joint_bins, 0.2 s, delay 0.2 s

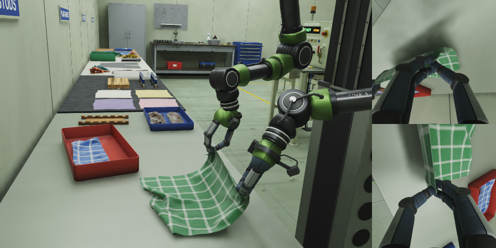R joints -22 -28 112 9 -97 21, 292 -132 930, 42 6 -90, 91 -1 42, 0, tips 0 -2 145, 12 6 147, -12 5 147. L joints -29 -37 113 -41 -56 -72, 297 150 929, 27 -29 -92, 61 79 -7, 0, tips 0 1 145, 12 -8 147, -12 -2 146. Torso joints 840. Base. Camera 618 836 1316, -22 -93 -29, -97 22 4

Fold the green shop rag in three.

127 128 126 130 127 130 0 128 128 128 128 128 128 128 128 128 119 128 126 126 120 135 0 128 128 128 128 128 128 128 128 128 128 128 128 128
